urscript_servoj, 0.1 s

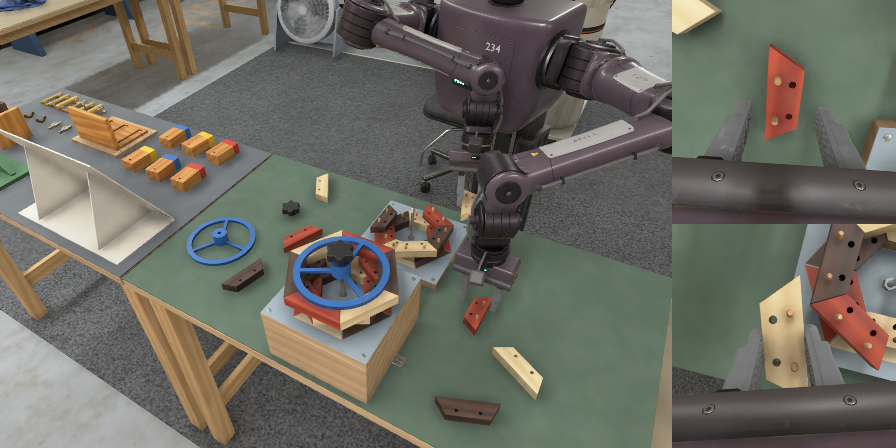R joints 109 -9 -101 119 -71 -14 4, 300 129 105, 34 23 -91, 56 -83 0, 32. L joints 108 52 -121 99 -72 8 -31, 487 293 56, 0 0 -100, 24 -97 0, 52. Torso joints 710. Base. Camera 1103 593 822, -49 -58 -65, -73 68 -5
servoj([1.9027, -0.1536, -1.7562, 2.0799, -1.2331, -0.2496, 0.0665]) # right
rq_move(182) # right
servoj([1.8863, 0.9155, -2.1148, 1.7291, -1.2516, 0.1381, -0.5438]) # left
rq_move(136) # left
set_torso([0.710])
set_base([0.000, 0.000, 0.0000])

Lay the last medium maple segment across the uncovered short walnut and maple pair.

servoj([2.0284, -0.2011, -1.8248, 2.0824, -1.2571, -0.1425, 0.5089]) # right
rq_move(253) # right
servoj([1.8839, 0.9148, -2.1156, 1.7290, -1.2490, 0.1360, -0.5431]) # left
set_torso([0.711])
